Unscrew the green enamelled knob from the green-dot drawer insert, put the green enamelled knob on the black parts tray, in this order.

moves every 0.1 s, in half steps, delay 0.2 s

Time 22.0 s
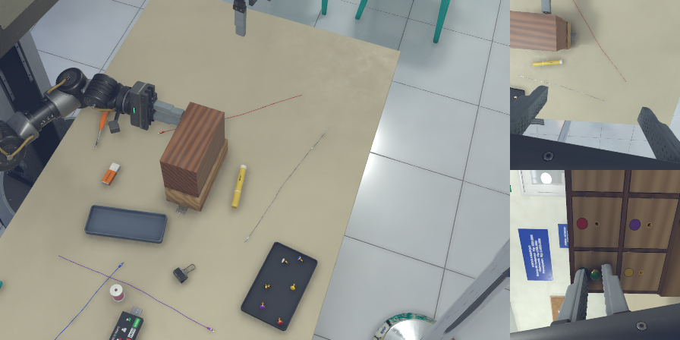C559 R468811469594500465499600496018e357821456 L510747492500600500548500588110e473674544

R500502500608500464500
R500500500606500464500e483504523
R500498500608500464500
R498500501608500464500
R498500501608502464500e484500525
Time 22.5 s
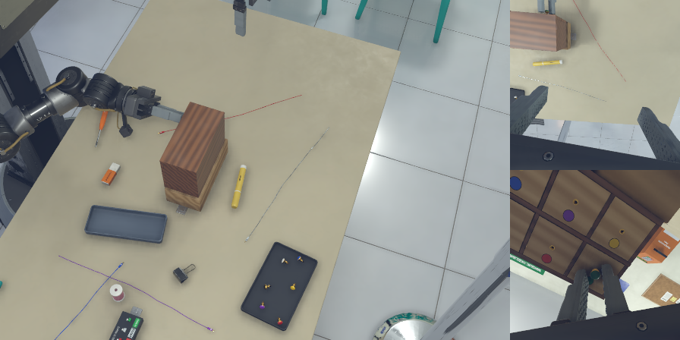C559 R469811470594500465527562574018e353822461 L510747492500600500548500588110e473674544

R500500500608502464500
R500500500608500462500
R500500500608500462500
R498500501608500464500
R500500500606500464500e486500524
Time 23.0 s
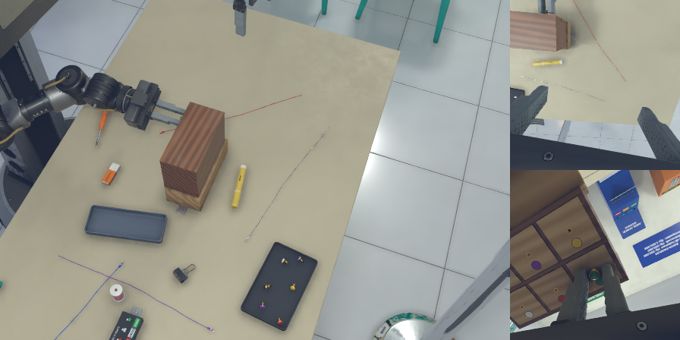C559 R469811469594500465533463587018e349823469 L510747492500600500548500588110e473673544

R500500500608500462500
R500498500606500462500
R498500501606500464500e487496528
R498500501606500464500
R500500500608500464500e494496516
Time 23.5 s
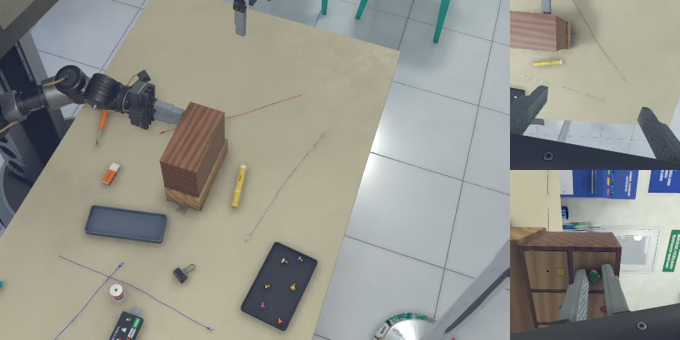C559 R469811470594501466502400504018e344822478 L510747492500600500548500588110e473674544

R500500500608500464500e497498505
R500500500608500462500e497500505
R500500500608502464500e499500502
R500500500608500464500e499500504
R500498500599500466482e499500498
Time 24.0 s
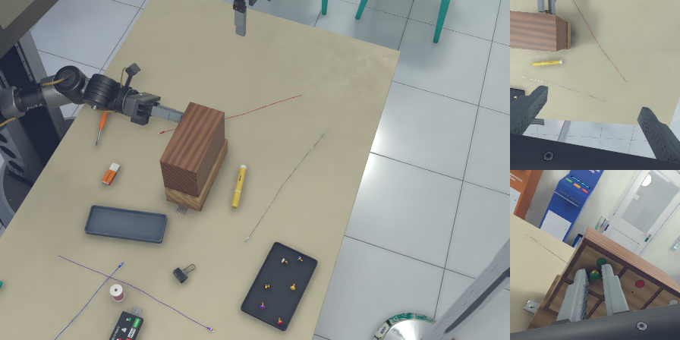C559 R469811470594500466474438426018e343821481 L510747492500600500548500588110e473674544

hold
R500498500498500501500e505502486
R500500500447500518500e509504477
R500500500410500529500
R500500500394500536500
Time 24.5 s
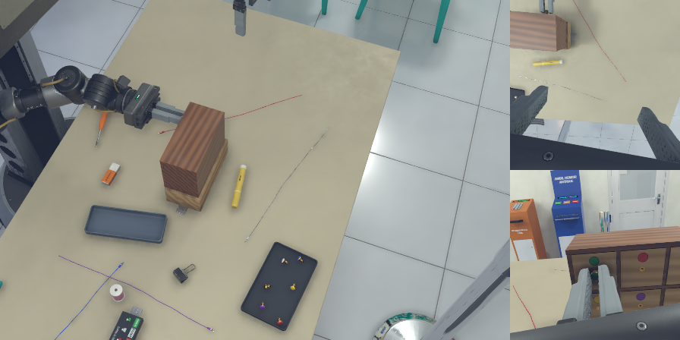C559 R469811470594501466467473409010e344822479 L510747492500600500548500588110e473674544

R500500500392500536500e516504465
R499500498394500536500
R499500498392500536500
R499500498394500536500e517502469
R499498498394500536500
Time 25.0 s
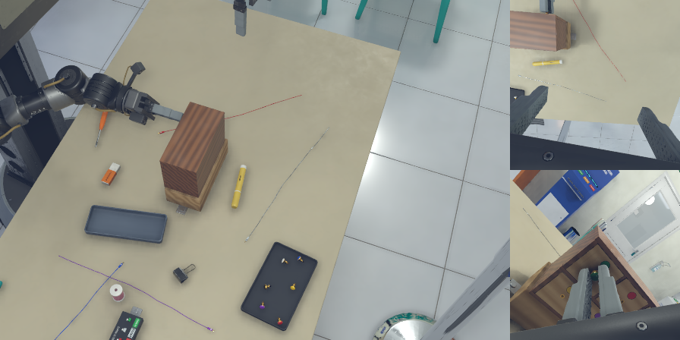C559 R469811470594501466489406467010e346823472 L510747492500600500548500588110e473674544

R499498498392500536500
R499498498392500536500e519498470
R499498498392500536500
R499496498392500536500
R499496498394500536500e521498476
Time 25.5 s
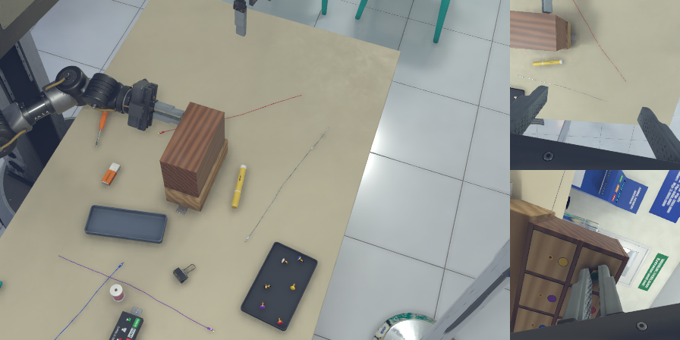C559 R469811470594501465525430567010e351823463 L510747492500600500548500588110e473674544

R499496498392500536500
R500496500394500536500
R500496500394500536500e521494478
R500496500391500534500
R500496500391498534500
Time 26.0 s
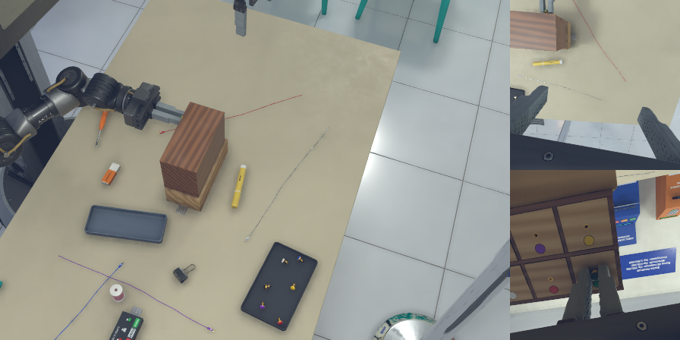C559 R468811469594501465534526590010e356822457 L510747492500600500548500588110e473674544

R501496502392498536500e521494478
R499496502394500536500
R499496502393500534500e503500497
R499496502392498536500
R497498505392498536500e498500499
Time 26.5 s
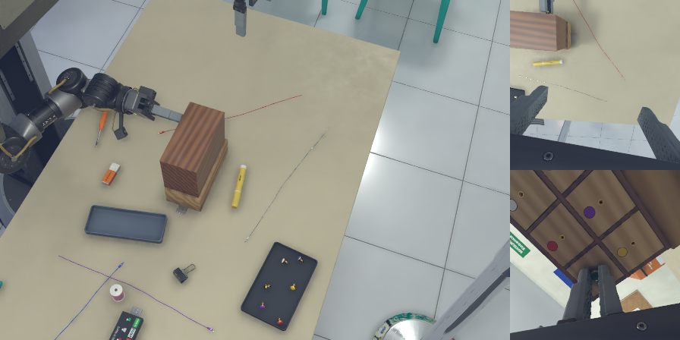C559 R468811469594500465513593534010e360821453 L510747492500600500548500588110e473674544

R497498505392498536500e496500501
R497498505390498537500
R495498505394500536500
R495500503392500536500e498500499
R495500503399498534500
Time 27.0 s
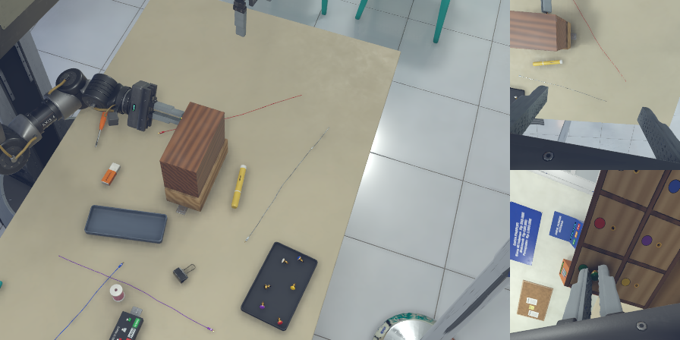C559 R468811469594500465476571434010e361820452 L510747492500600500548500588110e473674544

R495500503438498522500
R495500503477500508500
hold
R495500503500500500500
R495500503502500499510
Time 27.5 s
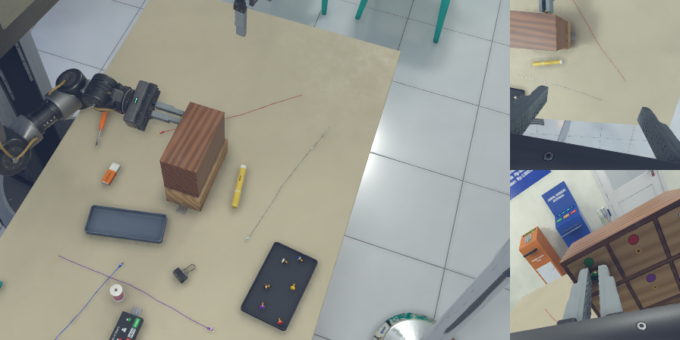C559 R468811469594500466467527410010e361820451 L510747492500600500548500588110e473674544

R497500503512500497508
R501500502527500491500
R501500502561500480500
R500502500591500470500
R500502500606500464500
R500500500608500462500e482506517
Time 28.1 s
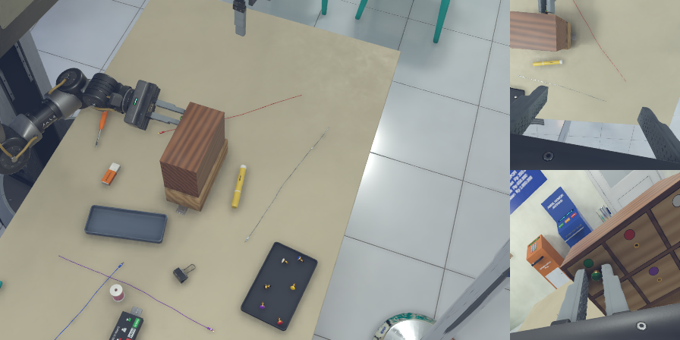C559 R469811470594500466470548418018e360820453 L510747492500600500548500588110e473673544

R498500501608500464500
R498500501606500464500
R500500500608500464500
R500500500608500464500e485502520
R499498498606500464500
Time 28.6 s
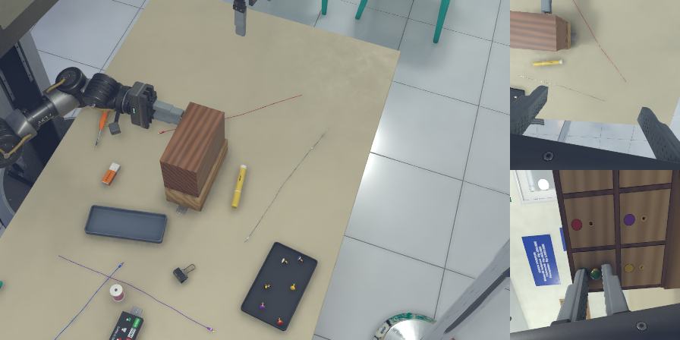C559 R468811470594500466503600507018e354822460 L510747492500600500548500588110e473674544

R500500500610500463500
R500500500610502463500
R498500501608502464500e484502527
R498500501606500462500
R499500498608500462500
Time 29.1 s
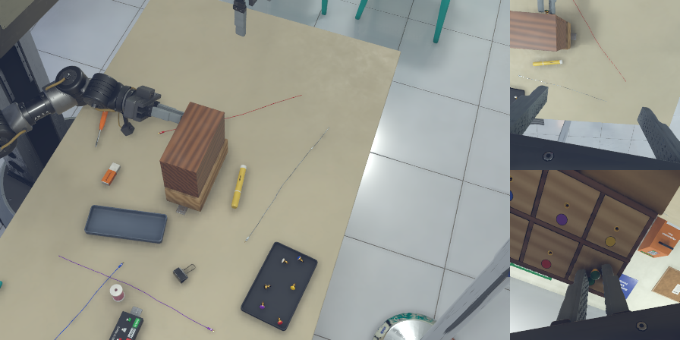C559 R469811469594501465531543584018e350823467 L510747492500600500548500588110e473674544

R500500500608500464500
R500500500606500464500
R498500501608500464500e486498524
R498500501606500462500
R500500500606500462500
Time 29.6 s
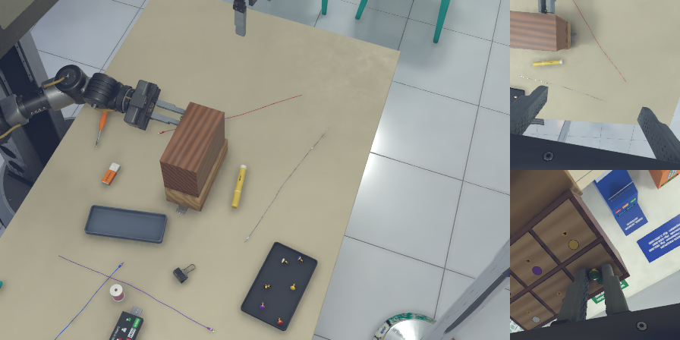C559 R468811469594501465529444577018e345822475 L510747492500600500548500588110e473674544

R500500500606500464500
R500500500608500464500e491496523
R500500500608500464500e497500503
R500500500608500464500e498500501
R500498500606500464500e499500498
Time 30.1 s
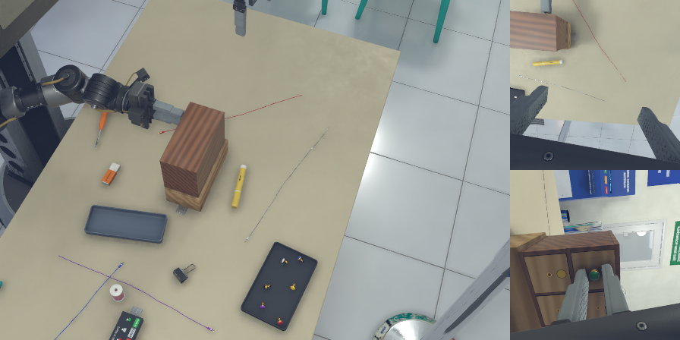C559 R468811469594501466502400503018e343821481 L510747492500600500548500588110e473674544

R500498500608500462500e500500500
R500500500608502462500e501500496
R498500501608500464500e499500502
R500500500599500466482e498498507
R500500500
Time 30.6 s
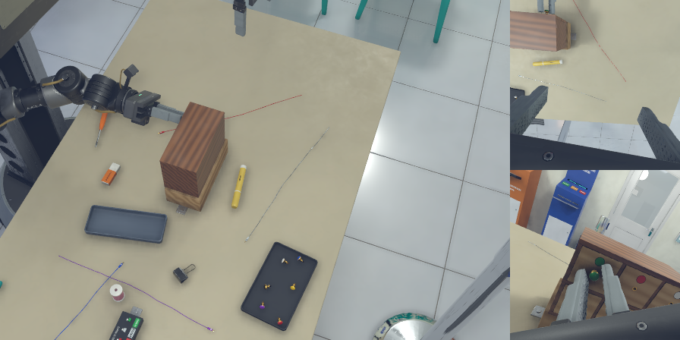C559 R469811469594500466471447420018e343821481 L510747492500600500548500588110e473674544

R500498500500500500500
R500500500445500518500
R500500500411500531500
R500500500394500536500e514506465
R500500500390500537500
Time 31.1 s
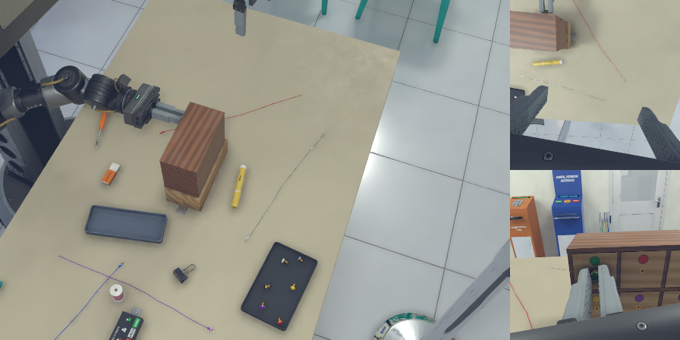C559 R468811470594500466467473409010e343821480 L510747492500600500548500588110e473674544

R500500500392500536500
R499500498394500536500e516502465
R499500498394500536500
R499498498392500536500
R499498498390500539500e519502468
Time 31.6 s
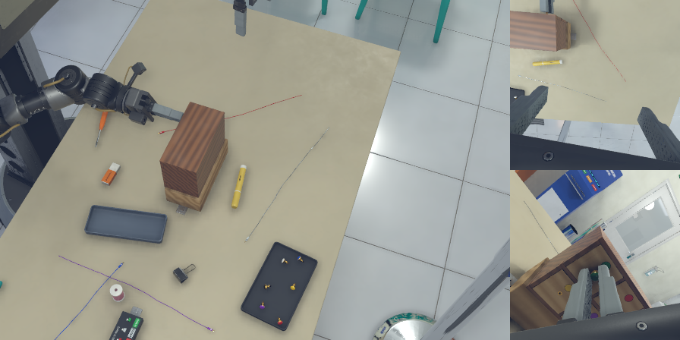C559 R469811470594501466492404475010e346823472 L510747492500600500548500588110e473674544

R499498498394500536500
R499498498392500536500
R499496498394500536500
R499496498394500536500e520496472
R500496500394500536500
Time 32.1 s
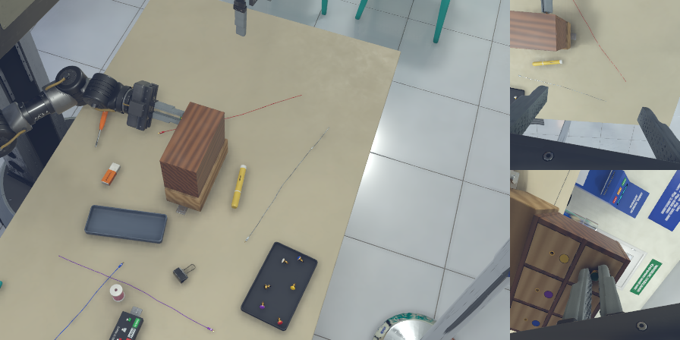C559 R468811470594501465528437573010e351823463 L510747492500600500548500588110e473674544

R500496500392500536500
R500496500392498536500e520496474
R500496500391498534500
R500496500393498534500
R499496502392500536500e521494478
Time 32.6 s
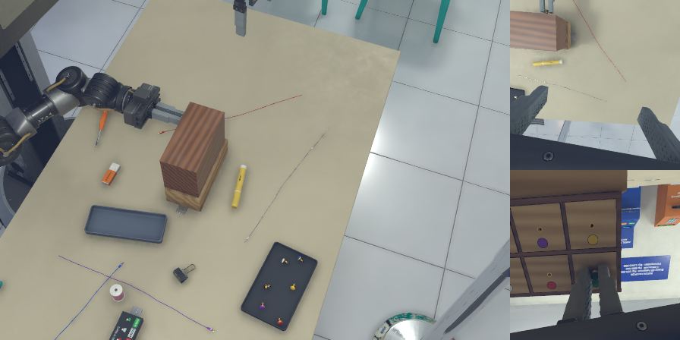C559 R468811469594501465532536588010e356822457 L510747492500600500548500588110e473673544

R499496502392500536500
R499496502391498534500
R497496503392498536500e501500496
R497498503392498536500
R497498505394498536500e493504504
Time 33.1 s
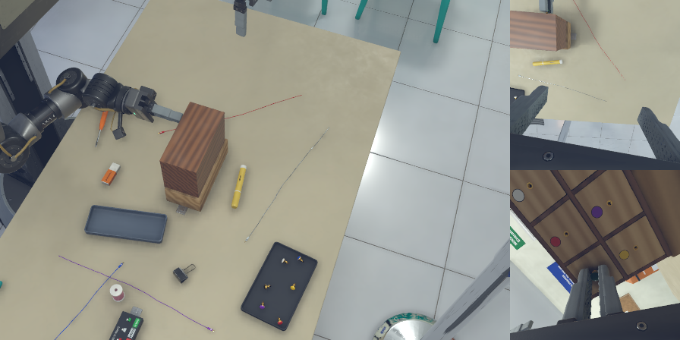C559 R468811469594500465509597524010e360820452 L510747492500600500548500588110e473673544

R495498505392498536500
R495498505394500536500
R495500503392500536500
R493500504401498534500
R493500504436498523500
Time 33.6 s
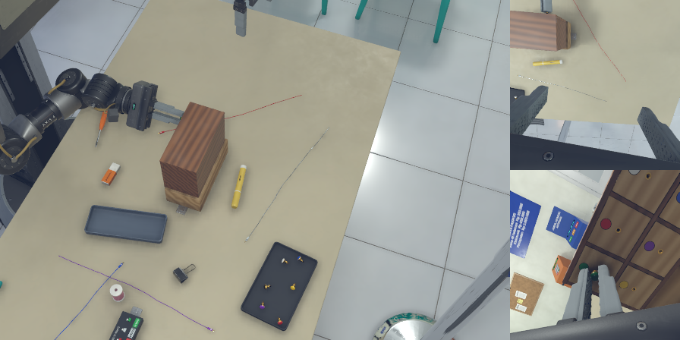C559 R468811469594500465473563428010e361820451 L510747492500600500548500588110e473674544

R493500504477500508500
R493500504496500501500
hold
R495500503502500499510
R497500503512500497508
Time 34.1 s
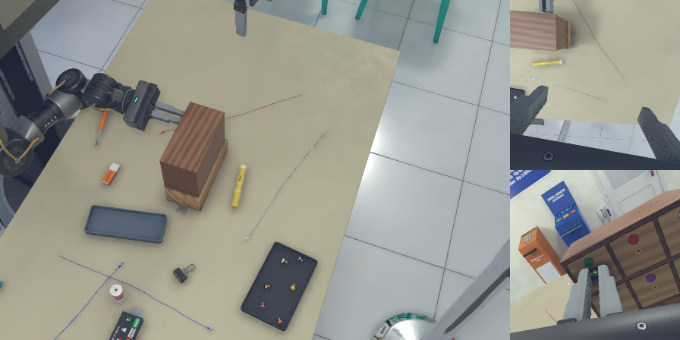C559 R468811469594500466467527409010e362820450 L510747492500600500548500588110e473674544

R499500502527500491500
R500500500559500479500e493502504
R502500499591500468500
R502502499606500464500
R500500500608500464500
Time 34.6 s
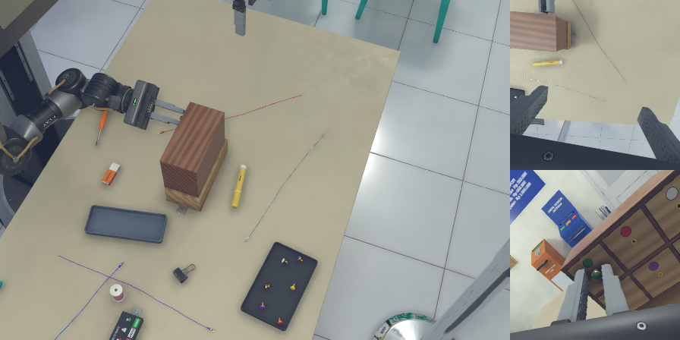C559 R468811470594500466474564428018e361820452 L510747492500600500548500588110e472674544

R498500499608500464500e484504517
R498500499610500463500
R500500500610500463500
R500500500608500464500
R500500500606500464500e485504520
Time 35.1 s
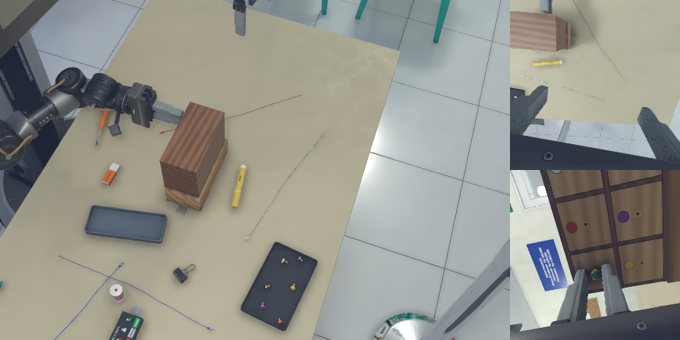C559 R468811470594500466506598517018e355822458 L510747492500600500548500588110e473674544

R498500501608500464500
R500500500608502464500
R500500500608502464500e484500525
R500500500606500462500
R498500501608500462500
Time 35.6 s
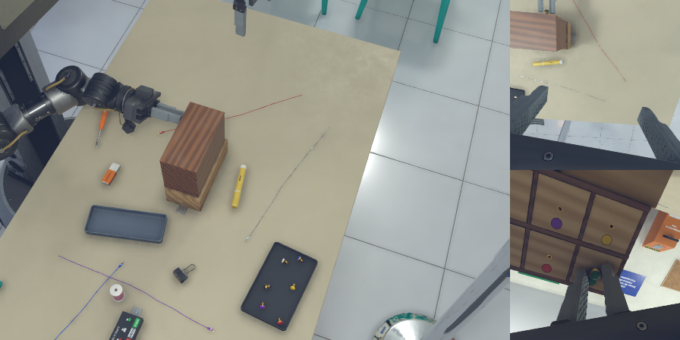C559 R468811470594501465533534588018e351823464 L510746492500600500548500588110e473674544

R498500501608500464500
R500498500606500464500e486500524
R500500500608500464500
R500500500608500462500
R498500501606500464500
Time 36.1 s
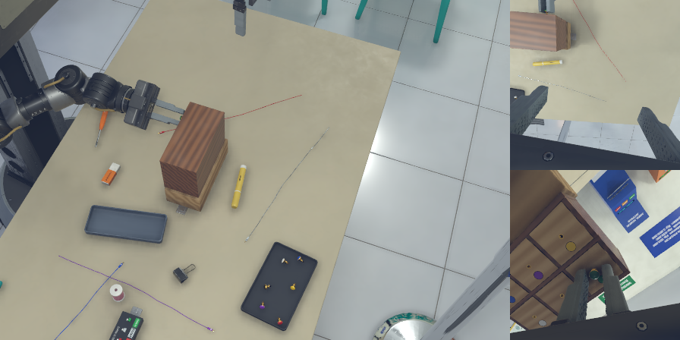C559 R468811470594501465527435571018e347822472 L510747492500600500548500588110e473674544

R500500500608500464500e486498526
R500500500608500464500
R500500500606500462500
R498500501606502464500e491496523
R498500501606500464500e497500505
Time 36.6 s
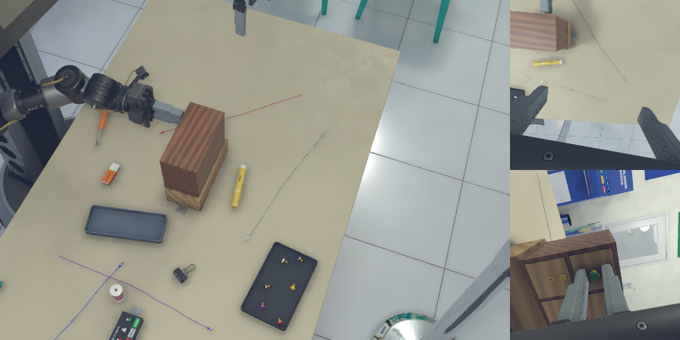C559 R468811470594501466494402483018e343822480 L510747492500600500548500588110e473674544

R500498500608500462500e498500501
R499500498608500462500e501500498
R500500500606500464500e501500502
R500500500599500468482e500498506
hold
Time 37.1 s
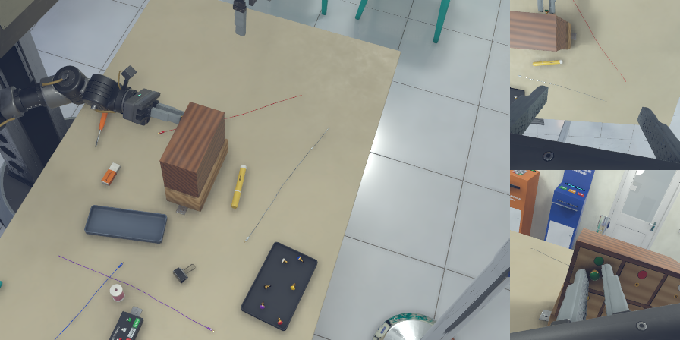C559 R468811470594500466468466412018e342821481 L510747492500600500548500588110e473674544

R500498500498500501500
R500500500445500518500
R500500500410500529500
R500500500396500535500e514506465
R500500500392500536500
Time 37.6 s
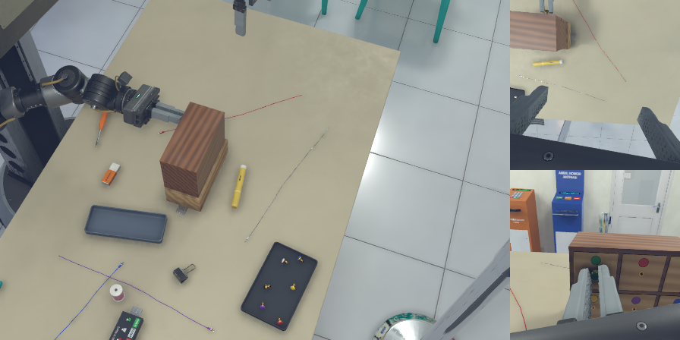C559 R468811470594501466470455416010e343822479 L510747492500600500548500588110e473674544

R500500500392500536500
R499500498392498536500e516502465
R499498498392498536500
R499498498392500536500
R499498498392500536500e520500472
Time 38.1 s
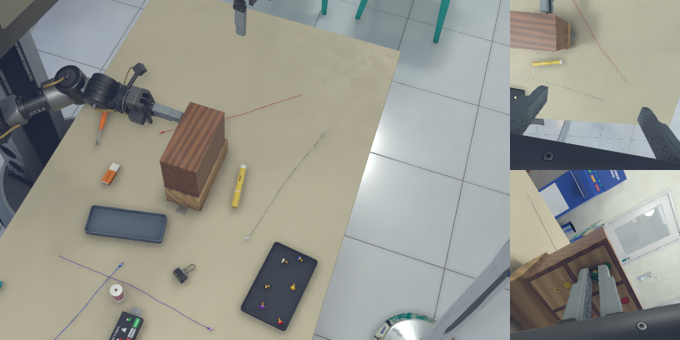C559 R468811470594501466496401485010e346822472 L510747492500600500548500588110e473673544

R499498498392500536500
R499498498394500536500
R499496498392500536500e522498472
R499496498394500536500
R500496500391500534500
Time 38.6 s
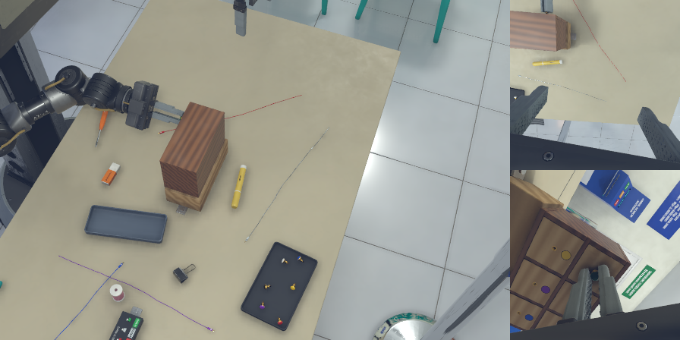C559 R468811470594501465528437573010e350823465 L510747492500600500548500588110e473673544

R500496500391500534500e521498476
R500496500392500536500 L498498501
R500496500392498536500
R500496500392498536500e520494474
R501496502391500534500
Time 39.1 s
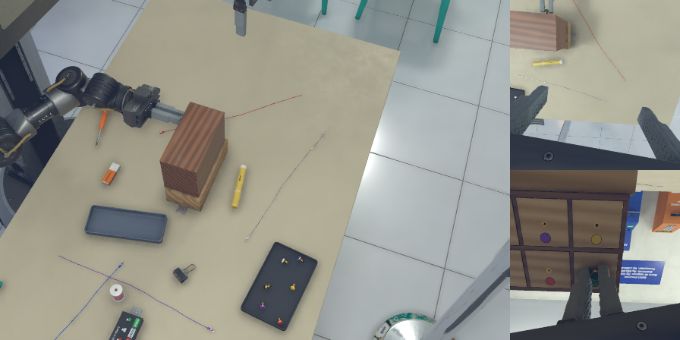C559 R468811469594501465531545584010e356822457 L510747492500600500548500588110e472674544

R499496502391500534500
R499496502394498536500
R499496502392498536500e504498493
R497498503392498536500
R497498503392500536500e498500501
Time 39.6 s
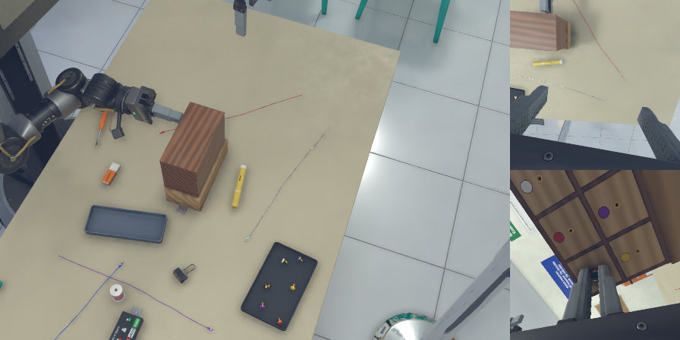C559 R468811469594500465505599515010e359821453 L510747492500600500548500588110e473673544

R497498503394500536500e496502501
R495498503392498536500
R495500503394498536500
R495500503399500534500
R495500503435500521500
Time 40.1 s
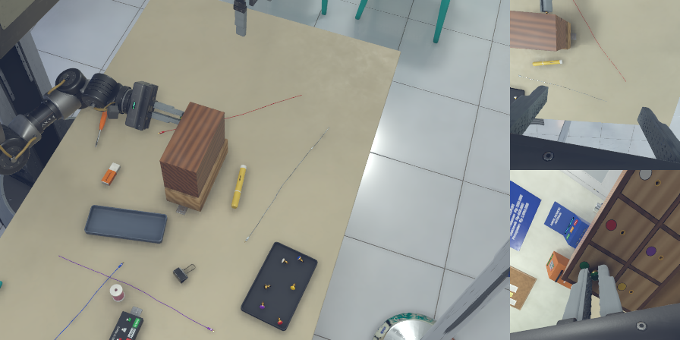C559 R468811469594500466473563427010e360821452 L510747492500600500548500588110e473674544

hold
hold
hold
R497500503512500497510
R501500502527500491508
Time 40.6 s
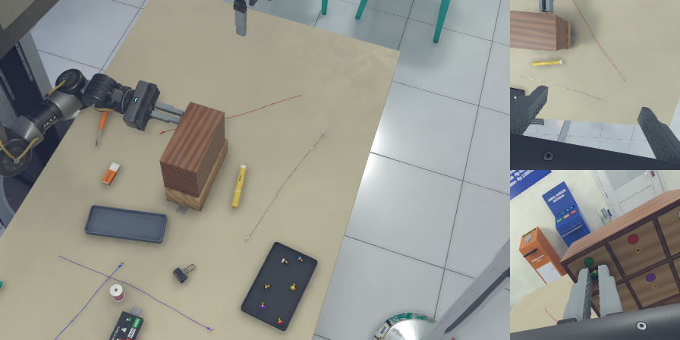C559 R468811470594500466467527409010e362820450 L510747492500600500548500588110e473674544

R501500502559500481500e495502505
R500500500591500470500
R499500498606500464500
R499502498606500464500
R500500500608500464500e484504519
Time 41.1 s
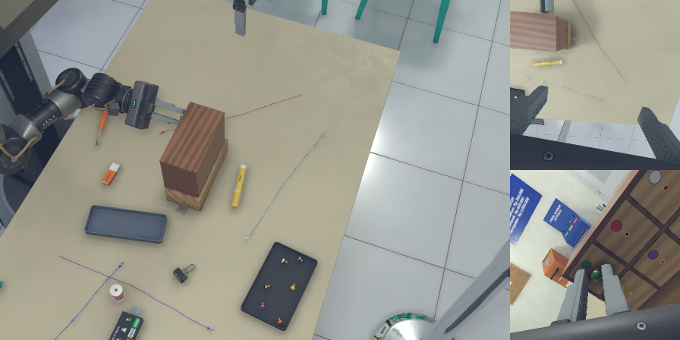C559 R468811470594500466476572435018e360820452 L510746492500600500548500588110e472674544

R498500501608500464500
R500500500608502464500
R500500500608500464500e483504523
R500500500608500462500
R498500499608500462500
